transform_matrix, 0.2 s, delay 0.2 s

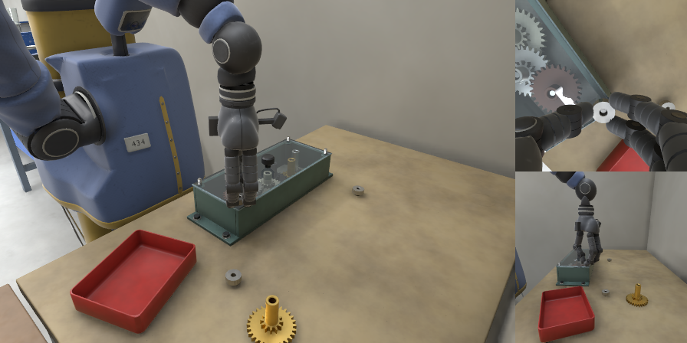R 592 -99 922, -1 -1 -100, 78 -62 0, 14, tips 0 -20 175, 15 18 178, -15 17 177. Base. Camera 1000 -501 1283, -58 65 -48, 74 67 0
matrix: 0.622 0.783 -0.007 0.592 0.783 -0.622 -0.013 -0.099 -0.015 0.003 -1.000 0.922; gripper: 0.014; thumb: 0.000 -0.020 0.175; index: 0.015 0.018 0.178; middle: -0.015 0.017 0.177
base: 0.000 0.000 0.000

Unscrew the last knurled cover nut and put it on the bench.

matrix: 0.438 0.899 -0.002 0.592 0.899 -0.438 -0.016 -0.098 -0.015 0.005 -1.000 0.925; gripper: 0.016; thumb: 0.000 -0.021 0.176; index: 0.015 0.020 0.178; middle: -0.015 0.019 0.178
